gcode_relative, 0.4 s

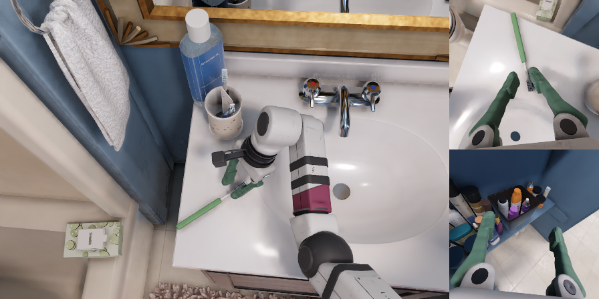R 384 -540 223, 60 -65 -47, -75 -65 -6, 100. L 422 509 53, -30 38 -88, 78 62 0, 20. Camera 144 452 971, 36 9 -93, 9 -99 -5

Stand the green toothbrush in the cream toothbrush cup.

T1 G91 G1 X-0.1 Y-0.1 Z0.0
T2 G91 G1 X-6.1 Y12.7 Z-25.8
